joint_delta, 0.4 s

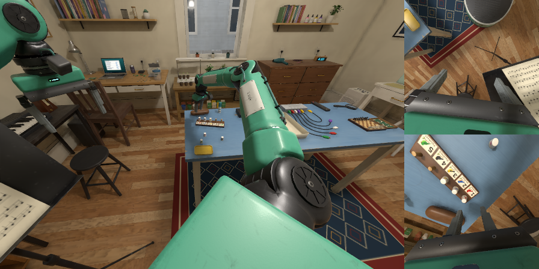R joints -66 125 30 48 133 -63 -22, 653 -705 127, 16 1 -99, 0 100 1, 40. L joints 102 -2 -67 69 94 -115 74, 568 -95 392, 0 0 -100, 0 100 0, 110. Torso joints 570. Camera 101 -61 595, 48 -60 -64, -78 -63 0

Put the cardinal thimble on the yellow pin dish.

R487599261439804557375500 L500500500501500500501500
